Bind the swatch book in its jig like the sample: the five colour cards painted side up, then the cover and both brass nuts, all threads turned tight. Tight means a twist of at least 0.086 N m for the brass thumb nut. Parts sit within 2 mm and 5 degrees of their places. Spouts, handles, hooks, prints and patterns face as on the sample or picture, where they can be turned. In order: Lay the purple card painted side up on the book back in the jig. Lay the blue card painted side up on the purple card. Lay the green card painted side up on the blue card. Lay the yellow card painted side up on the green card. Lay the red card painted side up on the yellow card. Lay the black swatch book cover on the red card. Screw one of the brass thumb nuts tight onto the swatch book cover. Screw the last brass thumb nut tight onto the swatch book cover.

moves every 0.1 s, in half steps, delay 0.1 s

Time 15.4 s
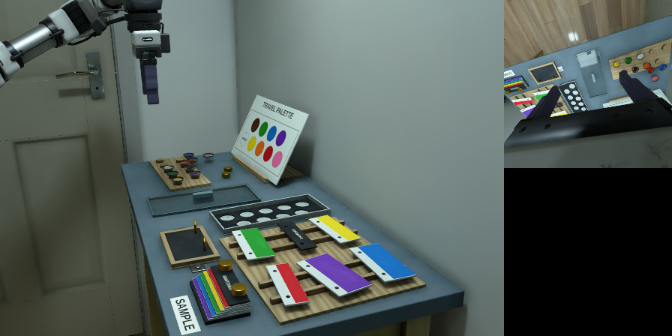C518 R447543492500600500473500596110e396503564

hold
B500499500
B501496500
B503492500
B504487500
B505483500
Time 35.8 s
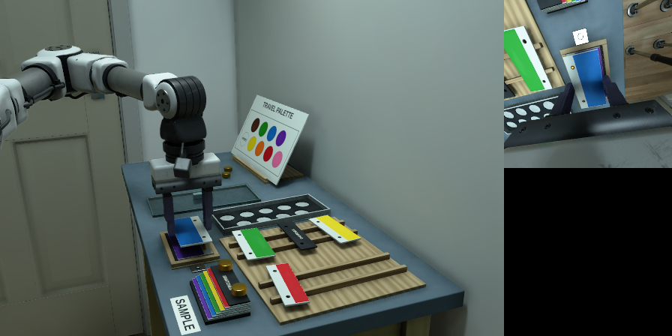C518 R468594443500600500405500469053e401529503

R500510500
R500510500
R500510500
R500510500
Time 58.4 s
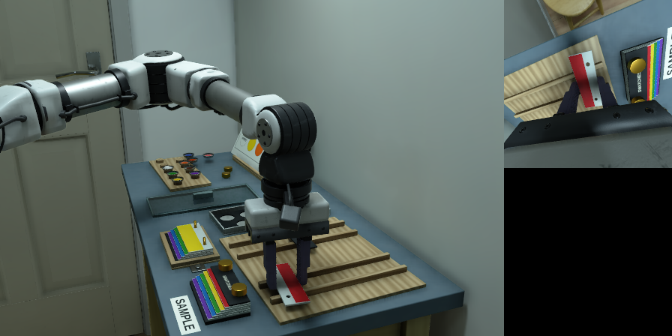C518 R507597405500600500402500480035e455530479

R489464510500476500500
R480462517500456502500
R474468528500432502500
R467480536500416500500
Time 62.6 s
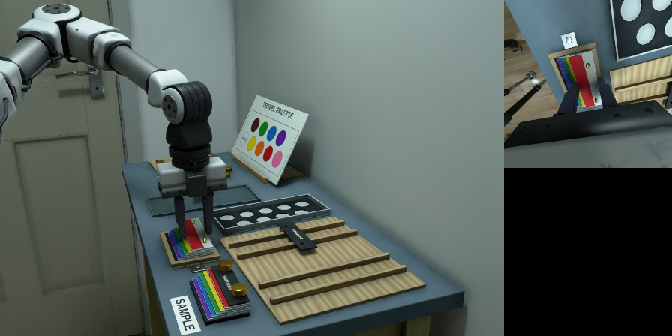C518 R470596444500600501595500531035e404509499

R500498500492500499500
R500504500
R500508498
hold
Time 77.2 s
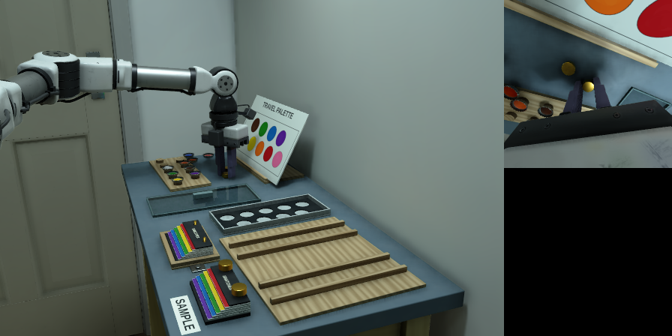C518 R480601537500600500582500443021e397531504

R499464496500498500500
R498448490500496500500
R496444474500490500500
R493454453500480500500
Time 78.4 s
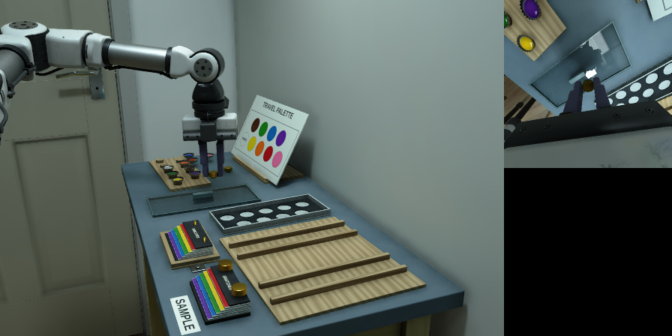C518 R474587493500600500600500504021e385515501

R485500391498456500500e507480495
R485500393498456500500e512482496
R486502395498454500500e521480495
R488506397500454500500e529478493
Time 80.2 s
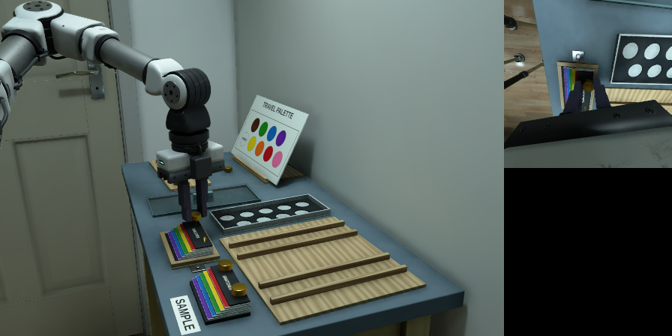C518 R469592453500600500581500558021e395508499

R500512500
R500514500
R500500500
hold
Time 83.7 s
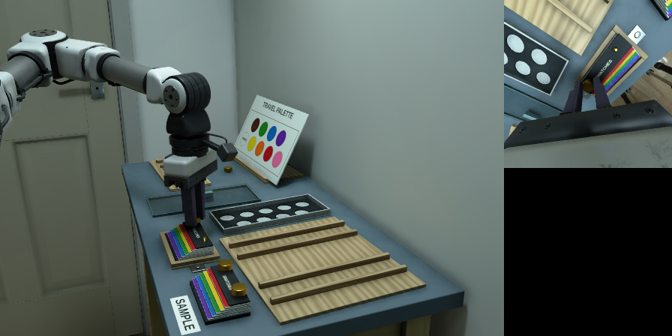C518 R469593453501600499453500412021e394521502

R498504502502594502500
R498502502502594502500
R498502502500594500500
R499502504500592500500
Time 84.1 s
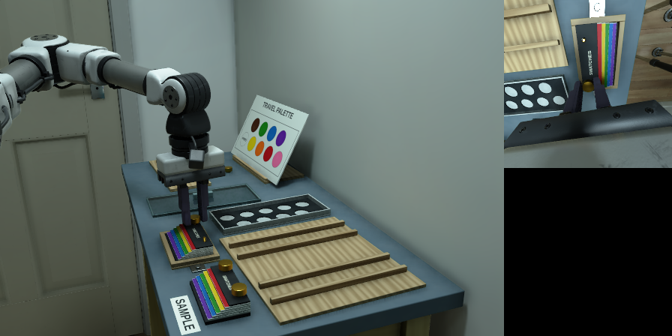C518 R469593453500600500407500463021e394523503

R499502504502592500500
R501502504502594500500
R501502504502594500500
R501502504502594500500
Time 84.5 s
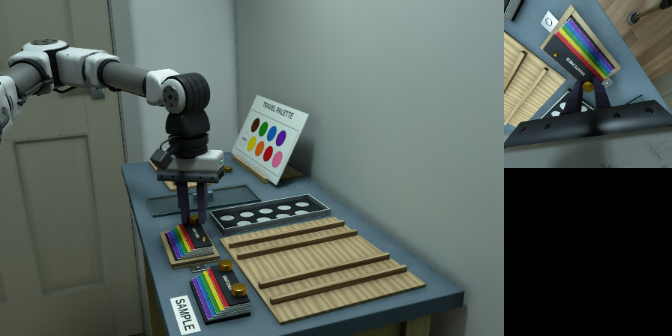C518 R469593453500600499405500530021e394525503

R501502504502594500500
R503502504502592500500
R503502504500592500500
R500504502500594500500
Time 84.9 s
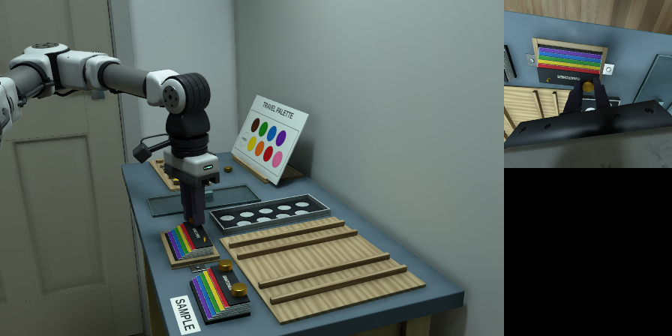C518 R469593453500600500445500584021e394527503

R500504502502594500500
R500502500500594500500
R500502500500594500500
R500502500500588500500
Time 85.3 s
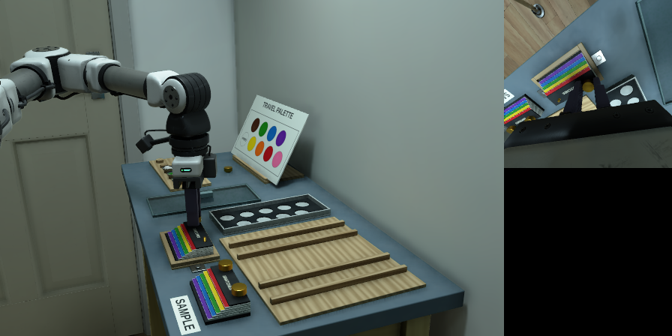C518 R469593453500600500512500599021e394529504

R500502500500558500500
R500502500500524500500
hold
hold
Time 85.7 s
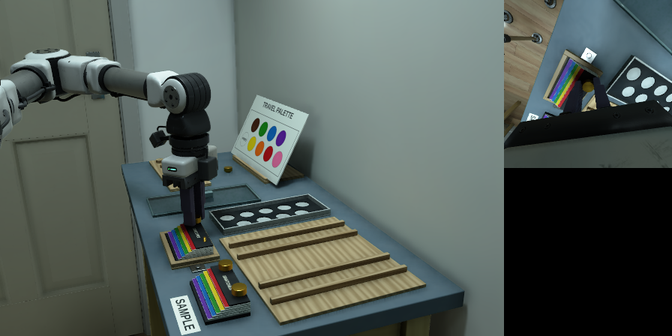C518 R469593454500600500545500589021e394530504

R500502498500498500510
R500502498500498500509
hold
hold
R500500500500494500500
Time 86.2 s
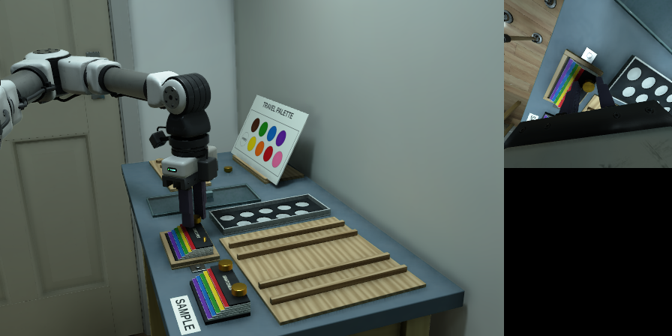C518 R469594453500600500545500589030e394530504

R500500500500458500500
R500500500500414500500
R500500500500392500500
R500500500500388500500
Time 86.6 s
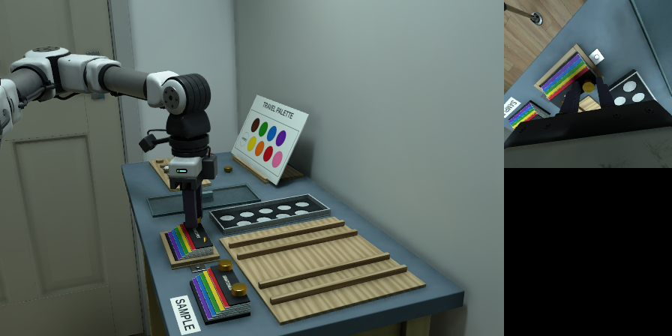C518 R469594453500600500495500600030e394528504

R500500500500386500500
R500500500500386500500e498494500
R500500500500388500500
R500500500500388500500
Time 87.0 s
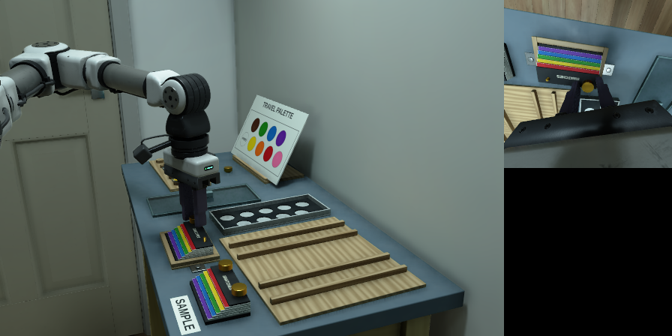C518 R469594453500600500422500563030e394526503

R500500500500386500500
R500500500500386500500
R502500500500388500500
R500500502500388500500
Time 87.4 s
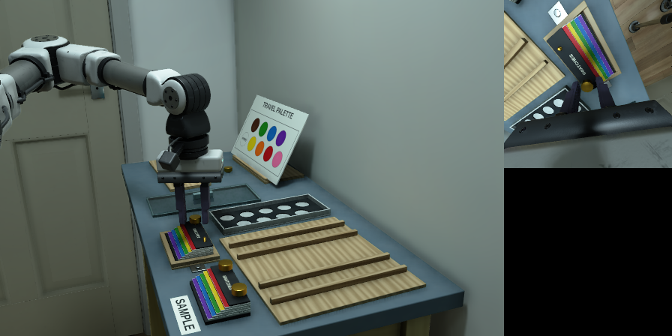C518 R469594453500600500400500495030e394524503

R500500500500386498500e498492498
R500500500500386498500
R500500500498386500500
R500500500498386500500
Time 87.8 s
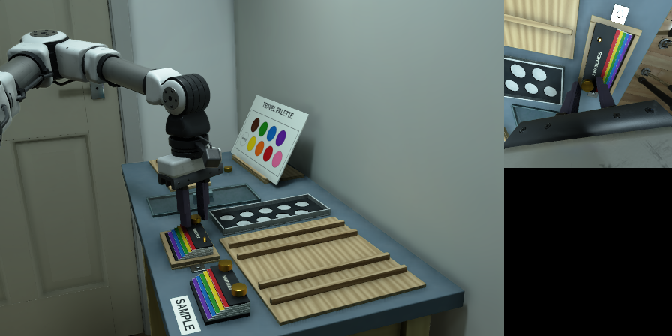C518 R469594453500600500437500422030e394521502

R500500500500388500500
R500500500500388500500
R500500500500386500500
R500500500500386500500e501486496
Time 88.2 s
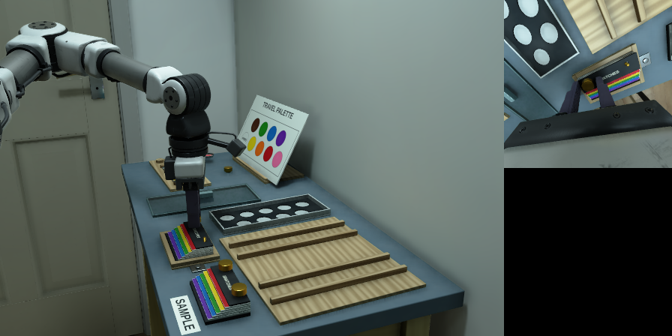C518 R469594453500600500515500401030e395517502

R500500500500388500500
R500500500500388500500
R500500500500386500500
R500500500500386500500
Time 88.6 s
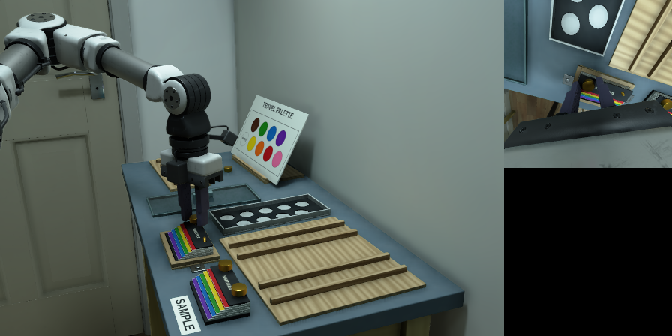C518 R469594453500600500584500445030e395513500

R500500500500388500500e502488498
R500500500500388500500e499518506
R500500500500386500500e497518507
R500500500500392500500
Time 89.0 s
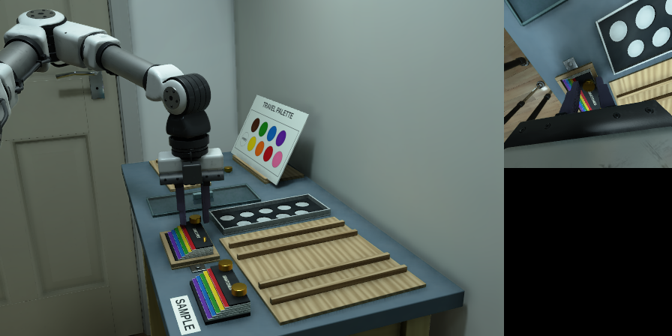C518 R469594453500600500593500535030e395513500

R500498500500428500500
hold
hold
R500500500500500500500
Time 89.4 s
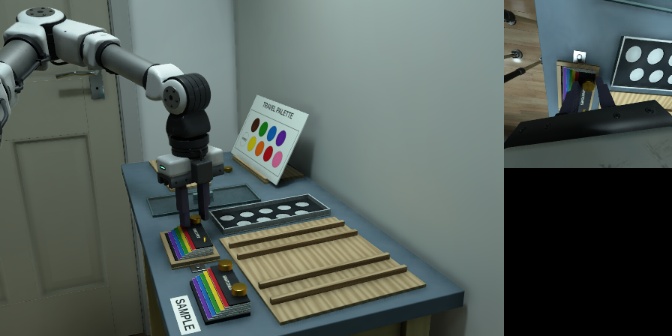C518 R469594453500600500578500563030e395511500

hold
R500500500500500500484
hold
hold
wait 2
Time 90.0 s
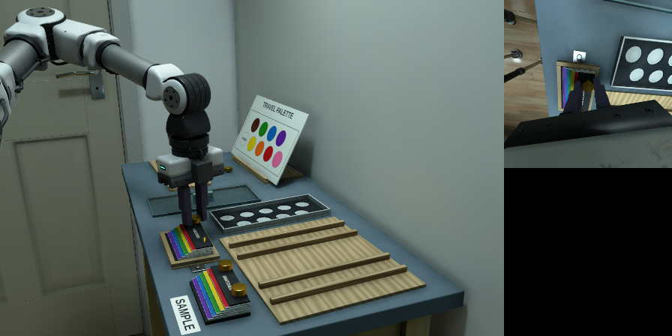C518 R469594453500600500578500563021e395511500

hold
R500500500500506500500
R500500500500542500490
R500500500500586500500
R500500500500608500500
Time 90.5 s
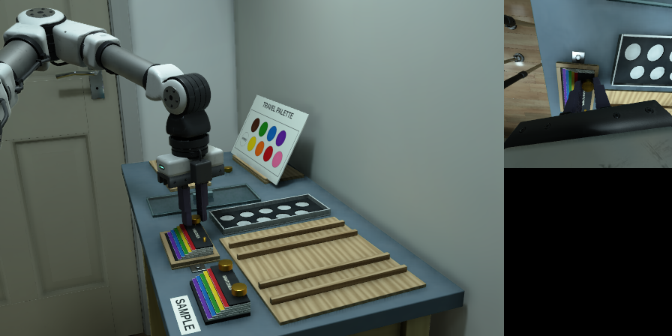C518 R469594453500600500585500553021e395511500

R500500500500612500500
R500500500500612500500
R500500500500612500500
R500500500500614500500e499524506
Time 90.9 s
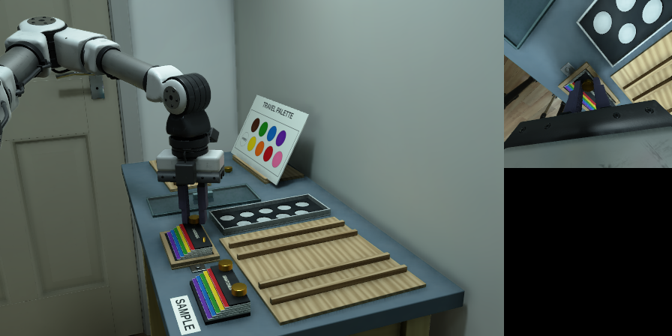C518 R469594453500600500594500465021e395516501

R500500500500614500500
R500500500500614500500
R500500500500614500500
R500500500500612500500
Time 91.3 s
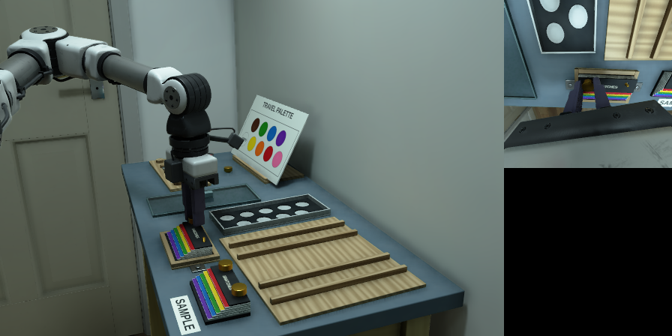C518 R469594453500600500546500411021e395520502

R500500500500612500500
R500500500500614500500
R500500500500614498500
R500500500500612498500
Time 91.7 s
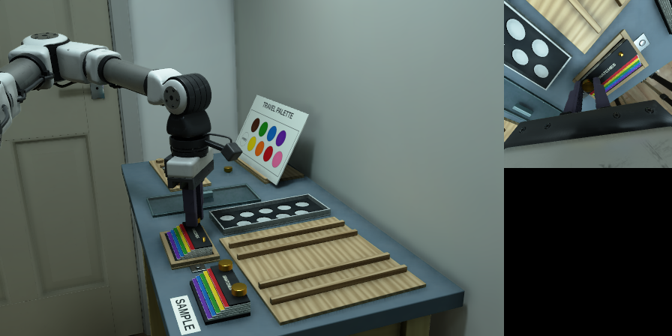C518 R469594453500600500465500406021e395523503

R500500502500612500500
R500500502502614500500
R500500502502614500500e500516502
R500500502502614500500
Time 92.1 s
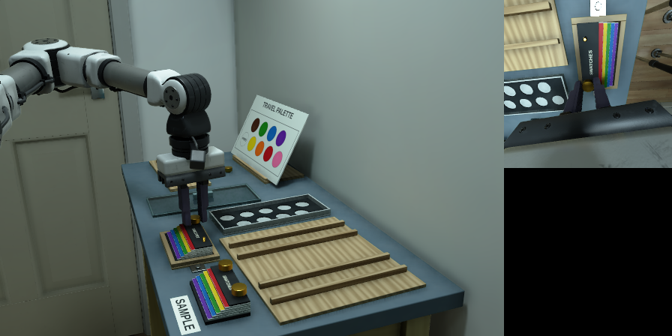C518 R469594453500600500407500463021e394525503

R500500502500614500500
R500500502500612500500
R500500500500612500500
R500500500502614500500
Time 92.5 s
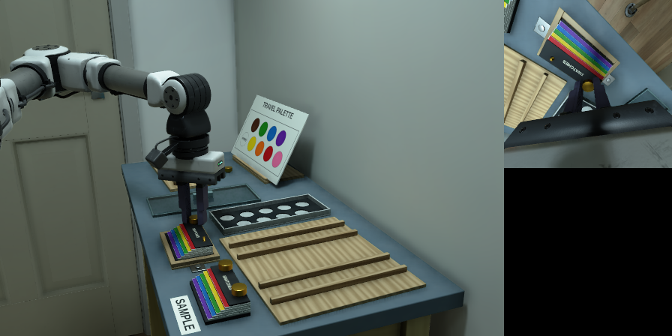C518 R469594453500600499415500553021e394529504

R500500500500614500500
R500500500500612500500
R500500500500612500500
R500500500500614500500
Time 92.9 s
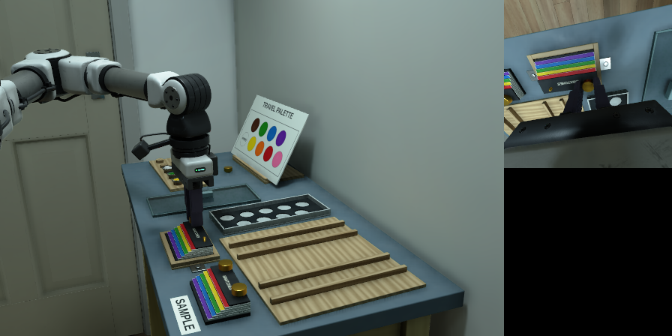C518 R469594453500600500473500596021e394530504

R500500500500608500500
R500500500500572500500
hold
R500500500500506500500
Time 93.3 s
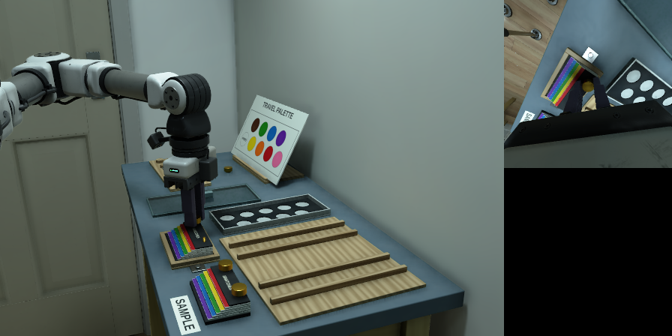C518 R469594453500600500544500590021e394532504

hold
hold
R500500500500498500510
hold
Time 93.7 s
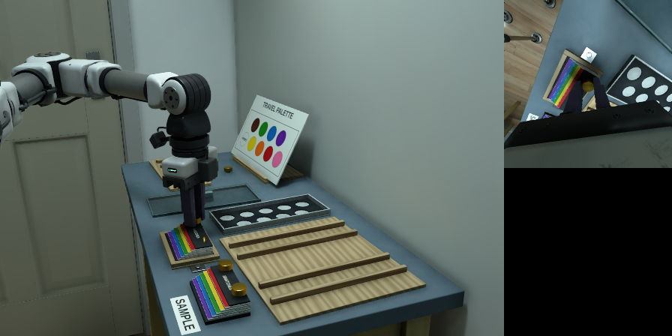C518 R469594453500600500545500589021e394532504

R500500500500500500500
hold
R500500500500496500500
R500500500500458500500
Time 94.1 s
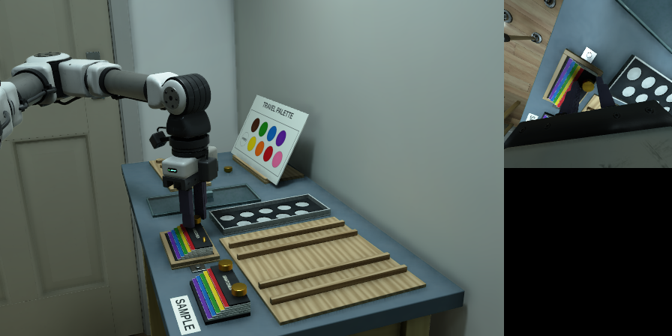C518 R469594453500600500545500589031e394532504

R500500500500414500500e500498500
R500500500500392500500
R500500500500388500500
R500500500500388500500
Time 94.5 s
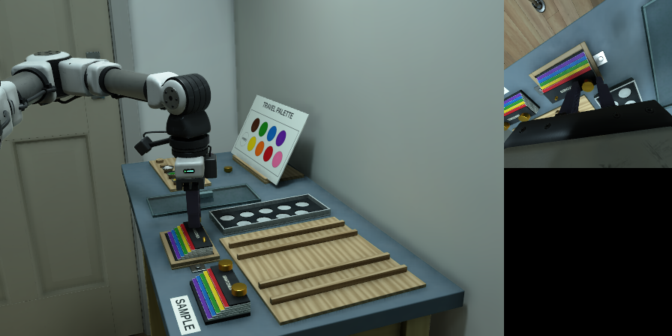C518 R469594453500600500484500599031e394531504

R500500500498386500500
R500500500498386500500e496496501
R500498500500386500500
R500500500500388500500
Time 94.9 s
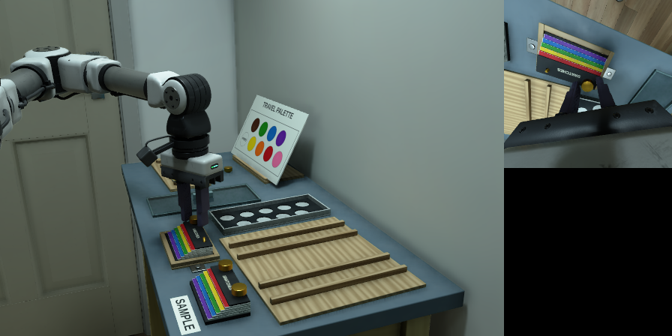C518 R469594453500600500411500545031e394528504

R500500500500388500500
R500500500500386500500e498494500
R500500500500386500500
R500500500500388500500
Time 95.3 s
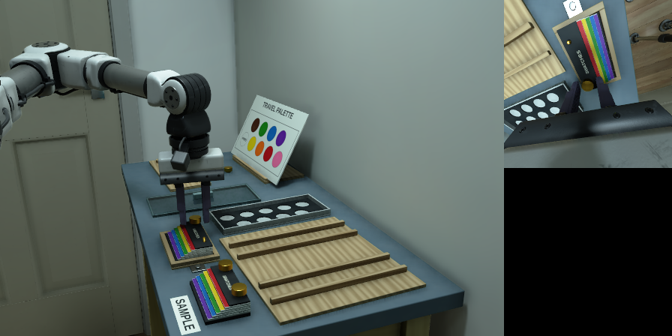C518 R469594453500600500407500464031e394526503

R500500500500388500500
R500500500500388500500
R500500500500386500500
R500500500500386500500e496490501
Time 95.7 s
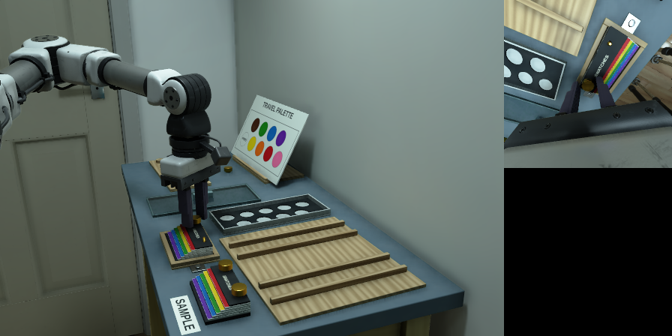C518 R469594453500600500454500411031e394524503

R500500500500388498500
R500500500500388500500
R500500500500386500500
R500500500500386500500
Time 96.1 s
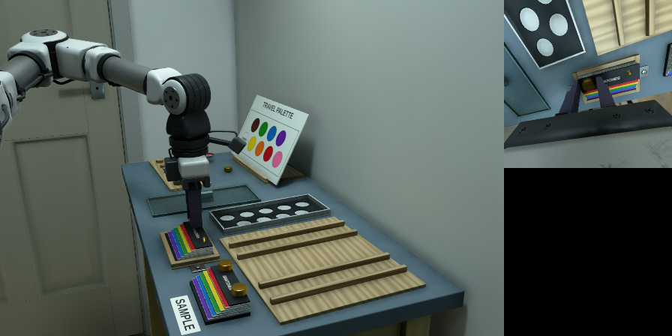C518 R469594453500600500545500411031e395520502

R500500500500388500500e500488498
R500500500500388500500
R500500500500386500500
R500500498500386500500
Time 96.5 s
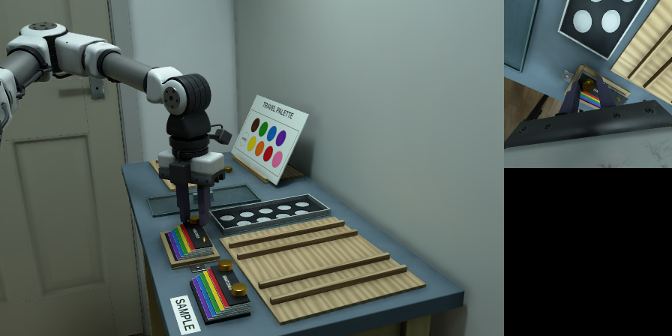C518 R469594454500600500593500463031e395517502

R500500498500388500500
R500500500500388500500e501484496
R500500500500392500500
R500500502500428500500
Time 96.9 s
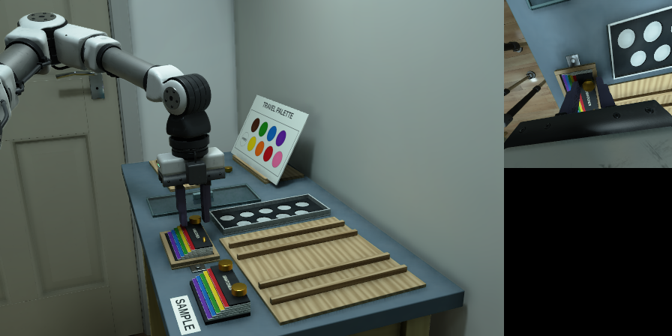C518 R469594453500600500590500544031e395513500

R500498500500472500500
hold
R500500500
R500500500500500500483
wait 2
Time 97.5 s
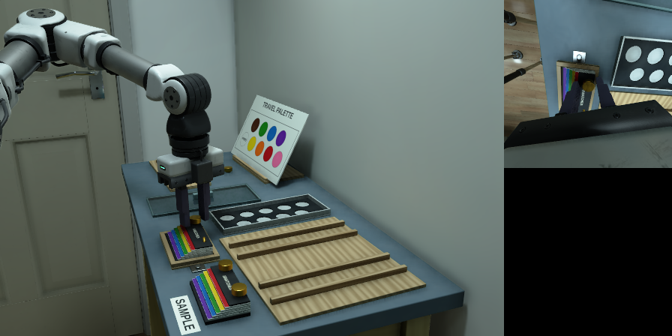C518 R469594453500600500578500563031e395511500

hold
hold
hold
R500500500500506500500
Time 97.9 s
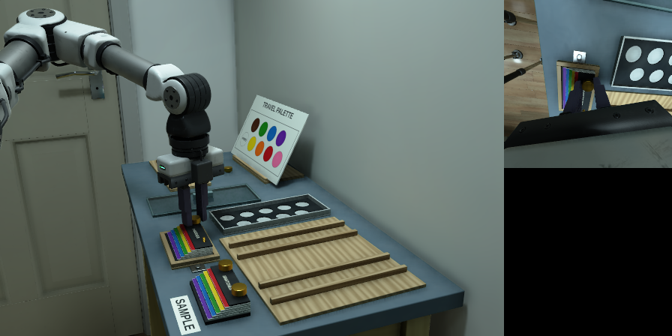C518 R469594453500600500578500563021e395511500

R500500500500542500490
R500500500500586500500
R500500500500608500500
R500500500500612500500
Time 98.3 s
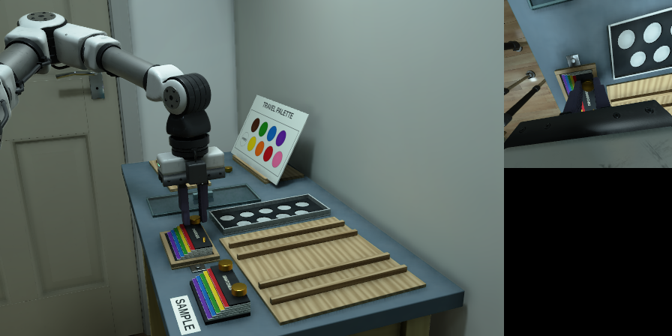C518 R469594453500600500597500526021e395513500

R500500500500612500500
R500500500500614500500
R500500500500614500500
R500500500500612500500e497526507
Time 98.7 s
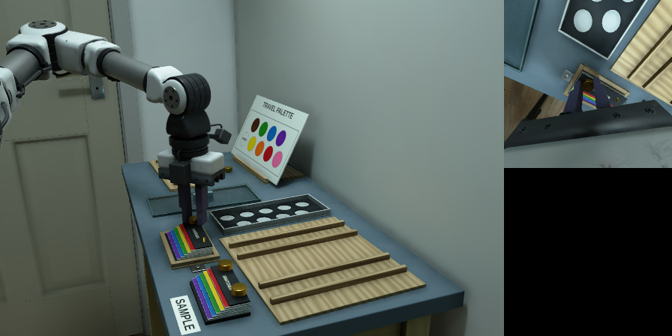C518 R469594453500600500578500437021e395518502

R500500500500612500500
R500500500500614500500
R500500500500614500500
R498500500500614500500
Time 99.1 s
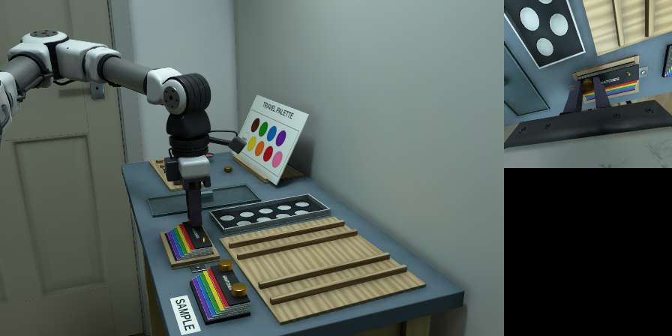C518 R469594453500600500516500401021e395521503

R498500500500612500500
R500500500500612500500
R500500500500614500500
R500500502500614500500
